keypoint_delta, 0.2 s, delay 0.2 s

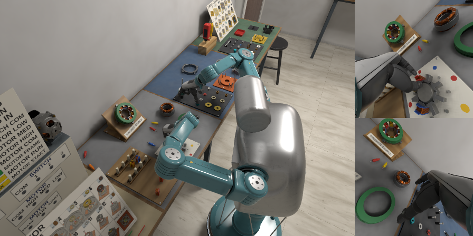R 59 938 1071, 0 100 0, -87 0 50, 72, tips 16 -12 123, 15 106 124, 6 43 74. L -30 1013 835, 2 100 -2, 90 -3 -44, 13, tips 15 -27 124, 15 -66 126, 7 -45 65. Base. Camera 1062, 0 71 70, 100 0 0

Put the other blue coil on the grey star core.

R500500500t500501500i500501500m500500500 L498487498503501497495501501t500501500i500499500m499501508 B500500500
